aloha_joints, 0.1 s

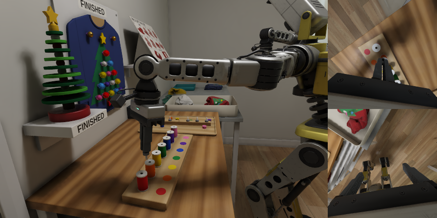R joints 115 48 -86 126 -63 97 -99, 306 -151 245, 0 0 -100, 0 -100 0, 110. L joints 97 109 -88 55 -100 90 -149, 129 777 126, 1 11 -99, 100 -8 0, 5. Torso joints 381. Base. Camera -279 989 356, 80 -54 -27, -58 -82 -5
[1.690, 1.897, -1.532, 0.964, -1.749, 1.577, -2.593, 0.04, 2.010, 0.832, -1.507, 2.204, -1.099, 1.700, -1.728, 1.00, 0.381, 0.000, 0.000, 0.000]

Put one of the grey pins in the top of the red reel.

[1.676, 1.842, -1.538, 0.767, -1.739, 1.534, -2.731, 0.00, 2.011, 0.833, -1.508, 2.204, -1.099, 1.701, -1.729, 1.00, 0.381, 0.000, 0.000, 0.000]
